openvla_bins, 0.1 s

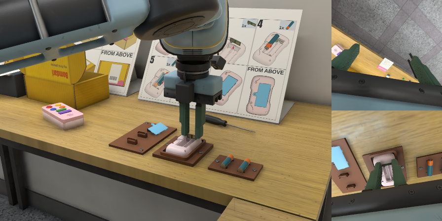R 56 42 768, 1 93 36, 86 17 -48, 22. L -507 -165 683, 1 94 34, -100 -2 10, 110. Camera 1145, -1 -94 -34

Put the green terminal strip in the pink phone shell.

128 128 128 128 128 128 0 128 128 128 128 128 128 255
